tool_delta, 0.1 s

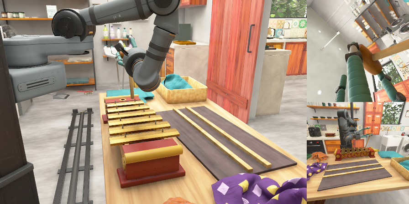R -106 106 1018, -29 -21 93, -5 98 21, 86. Base. Camera 440, 0 32 95, 100 0 0

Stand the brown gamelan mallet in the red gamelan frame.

R482514542507499500487 B500500500
